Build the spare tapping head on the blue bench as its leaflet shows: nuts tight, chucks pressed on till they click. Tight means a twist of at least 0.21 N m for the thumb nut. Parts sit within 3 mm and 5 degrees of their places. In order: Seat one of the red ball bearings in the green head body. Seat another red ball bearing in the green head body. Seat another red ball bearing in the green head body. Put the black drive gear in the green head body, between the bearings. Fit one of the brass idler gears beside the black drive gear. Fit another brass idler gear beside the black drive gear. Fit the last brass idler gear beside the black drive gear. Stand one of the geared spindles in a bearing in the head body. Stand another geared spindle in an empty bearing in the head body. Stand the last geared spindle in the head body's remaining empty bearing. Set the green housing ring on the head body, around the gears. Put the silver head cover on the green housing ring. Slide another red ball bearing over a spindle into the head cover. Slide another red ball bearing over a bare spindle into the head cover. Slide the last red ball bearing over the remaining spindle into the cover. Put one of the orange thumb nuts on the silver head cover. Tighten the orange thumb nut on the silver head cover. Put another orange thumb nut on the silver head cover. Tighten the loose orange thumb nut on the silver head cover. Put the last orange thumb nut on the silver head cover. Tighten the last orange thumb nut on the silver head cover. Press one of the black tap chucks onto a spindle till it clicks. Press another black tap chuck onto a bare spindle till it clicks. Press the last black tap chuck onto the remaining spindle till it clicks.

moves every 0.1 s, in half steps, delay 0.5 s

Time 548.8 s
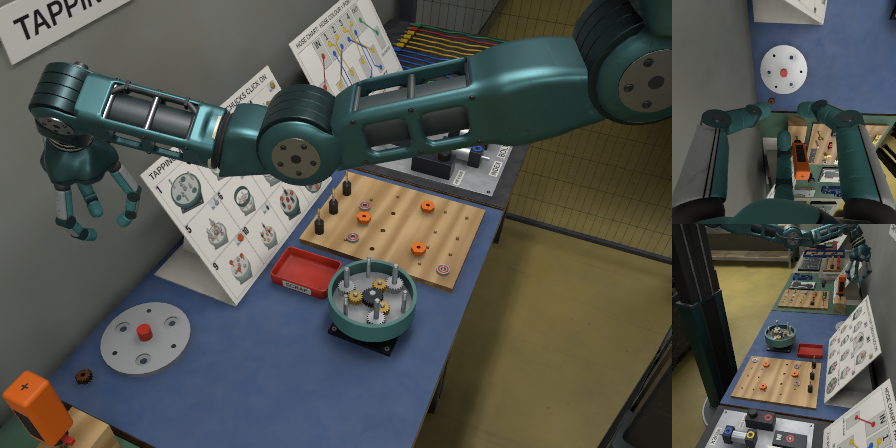C543 R414642409500600500559500419038t500473653i524514653m476514653e490592387

R500540500e500542500
R500540500e500542500
R500542500e500542500
R500540500e500542500
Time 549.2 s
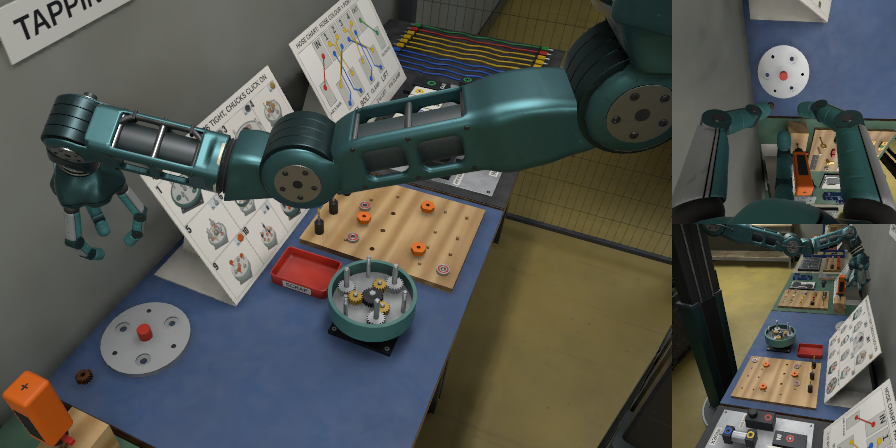C543 R414652409500600500559500420038t500473653i524514653m476514653e490601387

R500542500e500542500
R500542500e500542500
R500540500e500542500
R500542500e500544500
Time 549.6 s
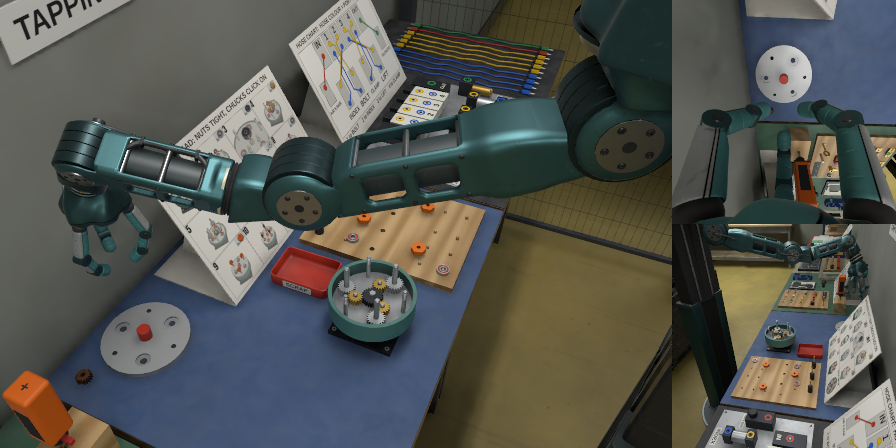C543 R414661409500600500559500420038t500473653i524514653m476514653e490610387

R500542500e500544500
R500544500e500544500
R500544500e500544500
R502546501e500544500
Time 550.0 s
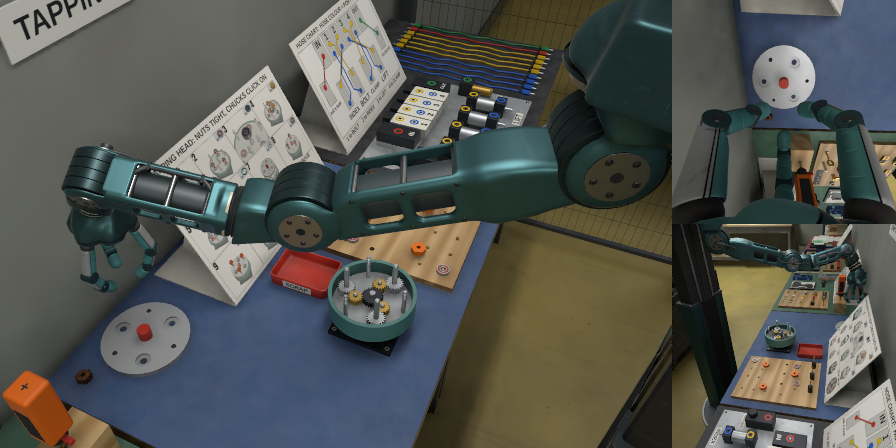C543 R414670409500600500559500420038t500473653i524514653m476514653e490619387

R502540501e500540500
R500534500e500536500
R500536500e500536500
R500536500e500536500
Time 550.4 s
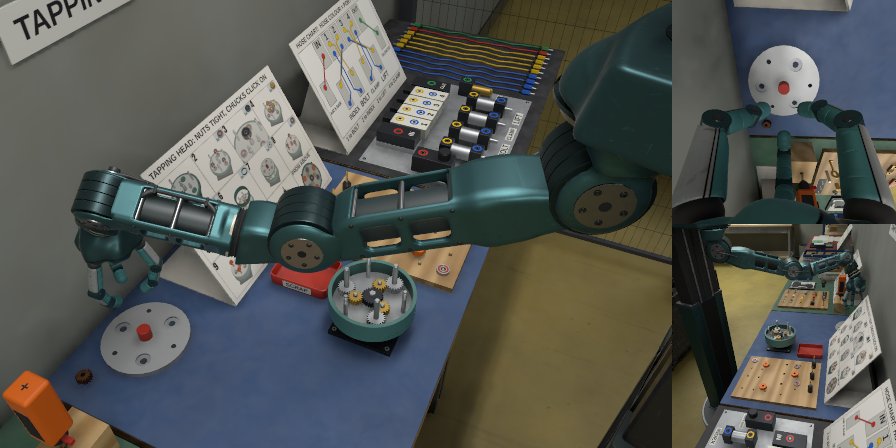C543 R414680409500600500559500420038t500473653i524514653m476514653e490629387

R500536500e500538500
R500534500e500540500
R500530500e498538499
R500522500e500528500
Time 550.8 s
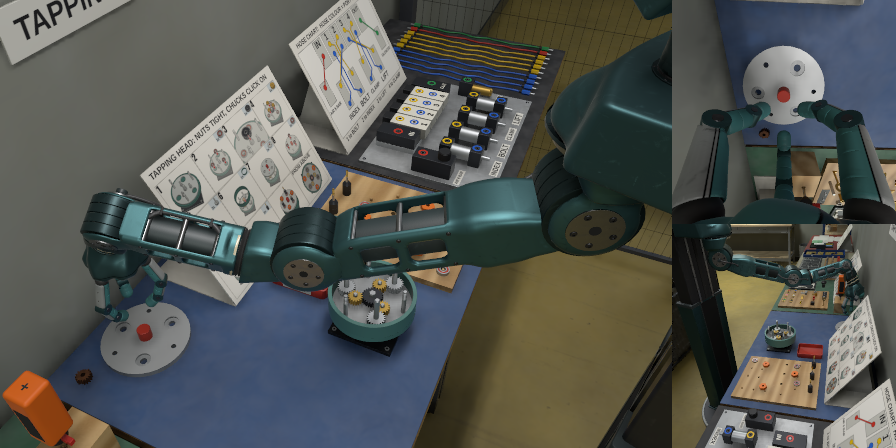C543 R414688409500600500559500419038t500473653i524514653m476514653e490637387

Re500514500
hold
hold
hold
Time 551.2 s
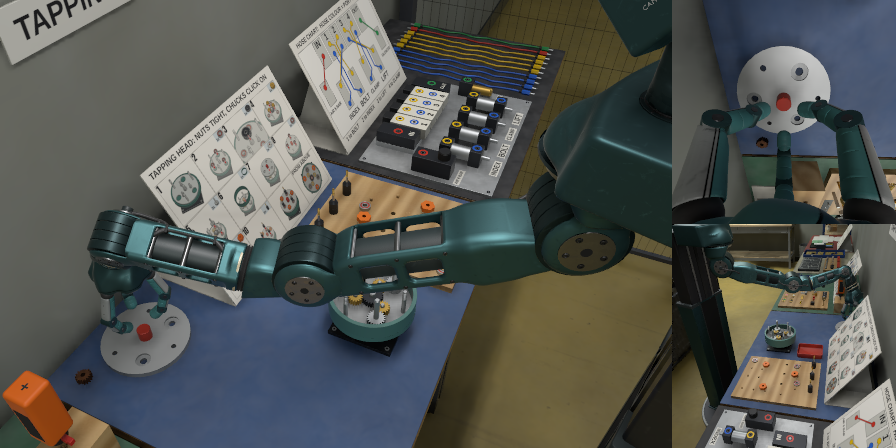C543 R414696409500600500559500419038t500473653i524514653m476514653e490646387

R500504500
R500514500
R500526500
R502534501
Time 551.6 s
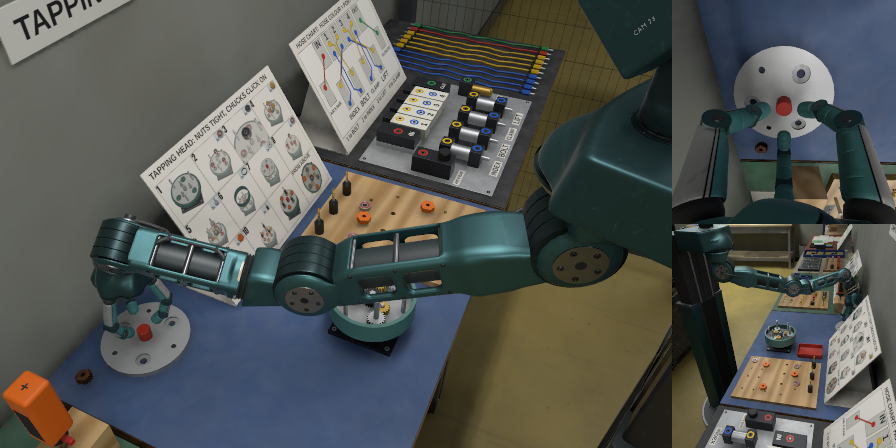C543 R414699409500600500559500420038t500473653i524514653m476514653e490649388

R502536501
R499528502
R499518502
hold
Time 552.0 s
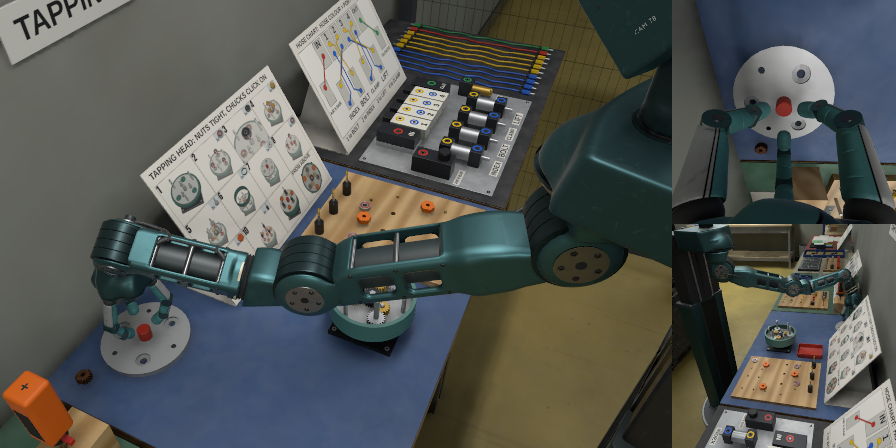C543 R414700409500600500559500419038t500473653i524514653m476514653e490650387

hold
hold
Rt500503500i497498500m503498500
Rt500505500i495497500m505497500
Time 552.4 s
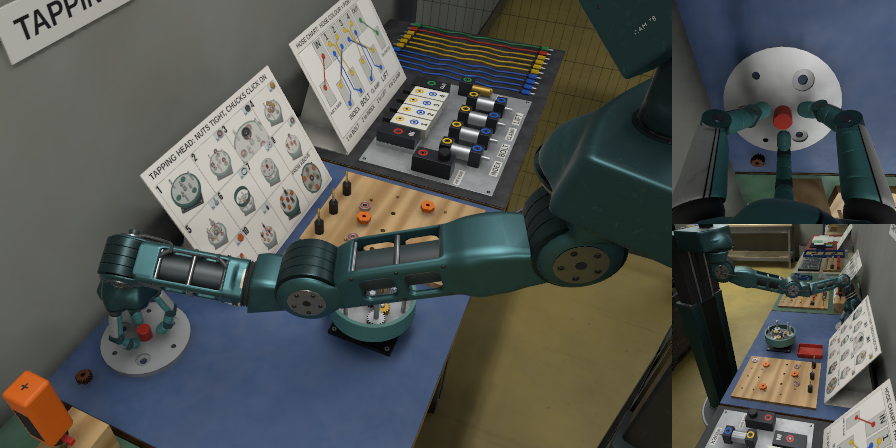C543 R414707409500600500559500420038t500473653i524514653m476514653e490651388

Rt500505500
Rt500505500i495497500m505497500
Rt500505500i495497500m505497500
Rt500505500i495497500m505497500
Rt500505500i495497500m501499500
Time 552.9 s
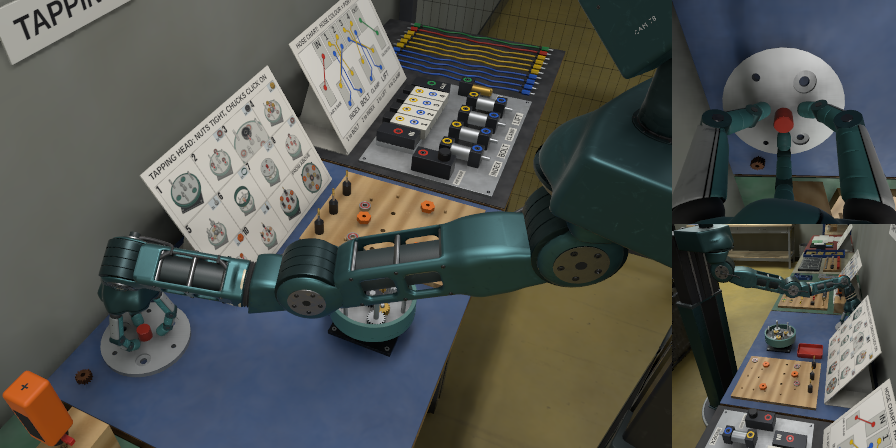C543 R414708409500600500559500420037t500473653i523513653m477513653e490651388

Rt500504498i494497497m506496497
R500502500t500513493i483490489m518489489
Rt500518490i478487485m524486485
hold
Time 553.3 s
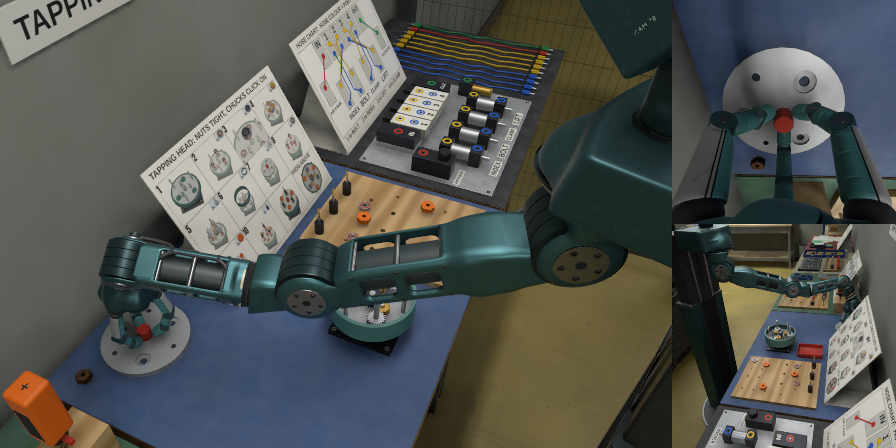C543 R414708409500600500559500420024t500480653i517510653m482510653e490651388

hold
R500496500
R500490500e500490500
R500480500t500518491i478488486m524486485e500478500
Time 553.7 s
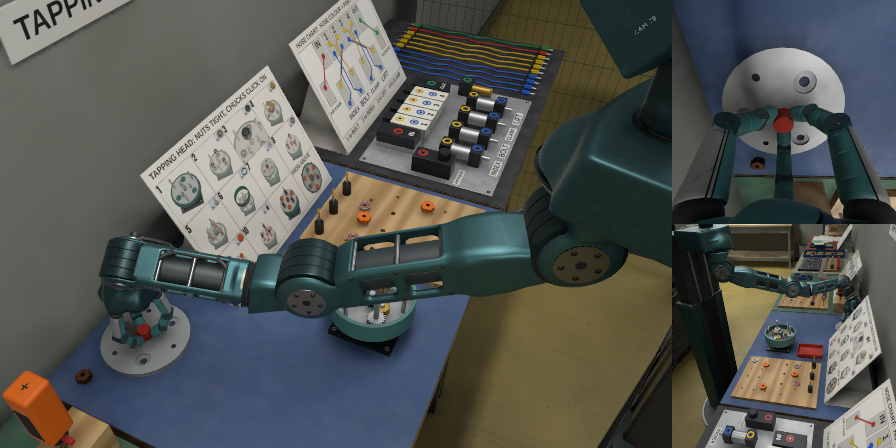C543 R414708409500600500559500419019t500483652i514508652m484509652e490651388

R500466500t500520489i475486483m526485482e498468499
R501456498t500522487i473485480m529483479e500462500
R500444500t500523487i472484479m530482478e500458500
R500438500e500456500
R502444501e500456500
R502450501e500454500
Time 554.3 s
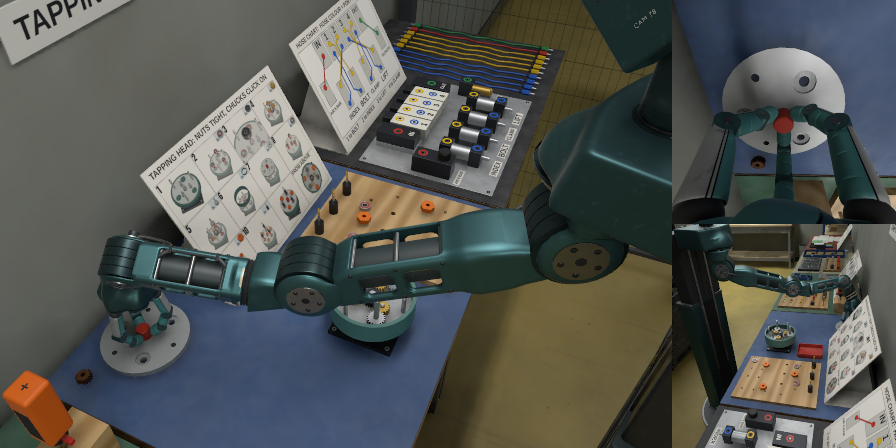C543 R414707409500600500559500419018t500483652i514508652m484509652e490649388

R502452501e500454500
R500452500e500454500
R500454500e500456500
R500456500e500458500
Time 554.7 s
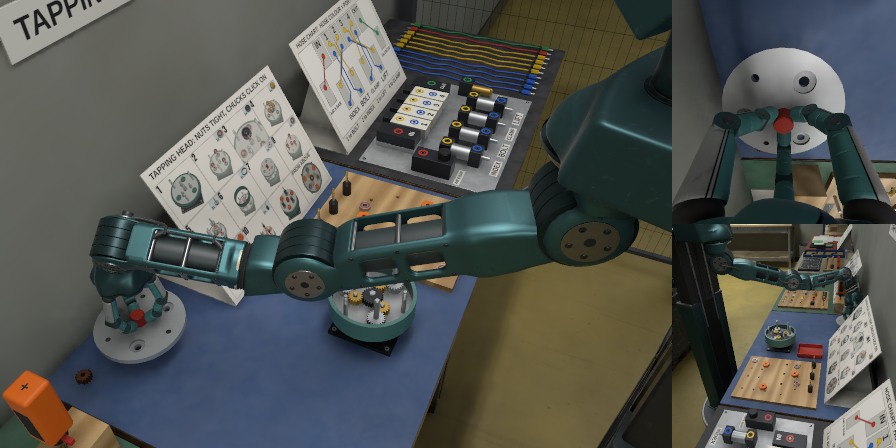C543 R414696409500600500559500420018t500483652i514508652m484509652e490640388

R503458499e500460500
R503454499e500458500
R502452501e500454500
R500450500e500454500
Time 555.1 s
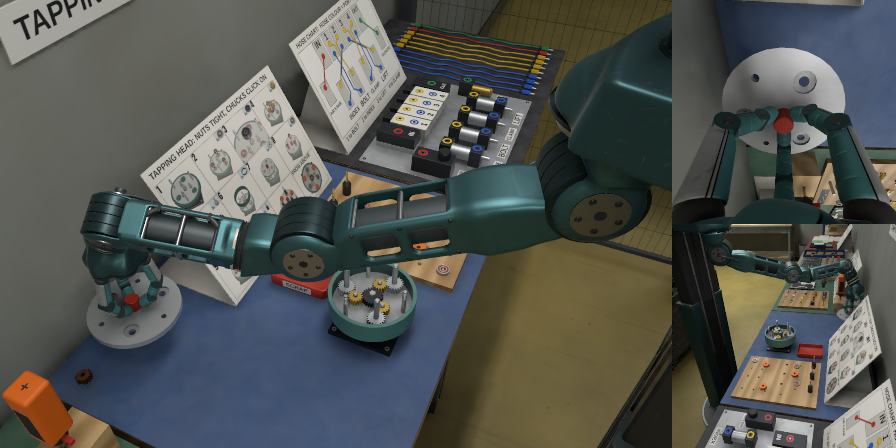C543 R414686409500600500559500420018t500483652i514508652m484509652e490631388

R500452500e500456500
R503456499e500458500
R503454499e500456500
R502450501e500454500
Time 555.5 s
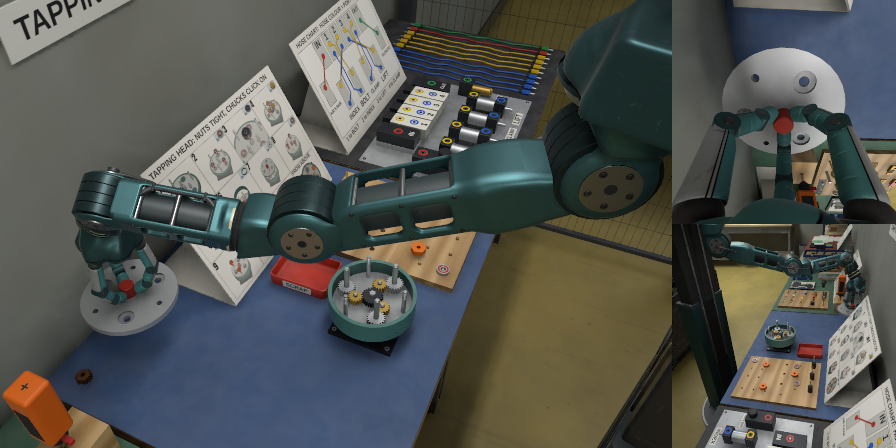C543 R414678409500600500559500419018t500483652i514508652m484509652e490622387

R500450500e500454500
R502454501e500456500
R502452501e500456500
R500452500e500456500
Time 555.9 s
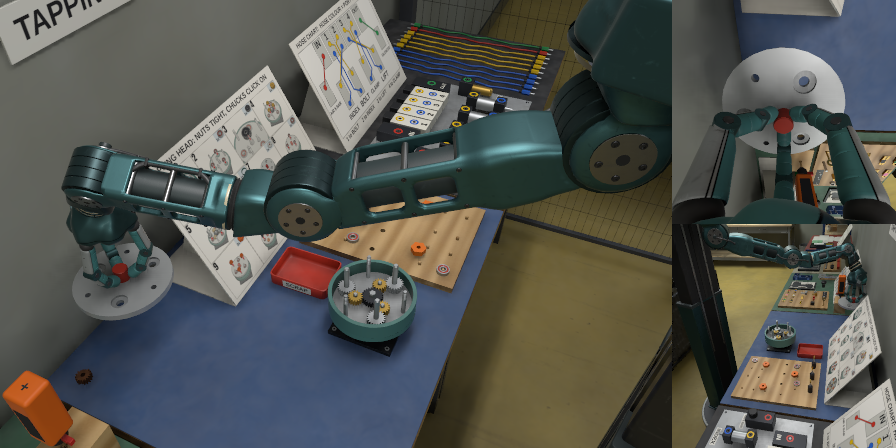C543 R414668409500600500559500420018t500483652i514508652m484509652e490613388

R500456500e500458500
R503464499e500460500
R503472499e500462500
R503482499i472485480m530482478e500478500
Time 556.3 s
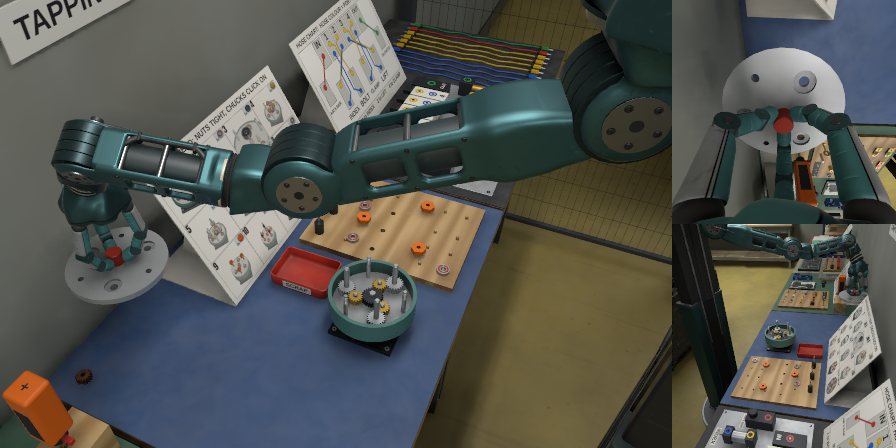C543 R414659409500600500559500420018t500483652i514508652m484509652e490603388

Ri472485480m530482478
Ri472485480m530482478
Ri472485480m530482478
Ri472485480m530482478
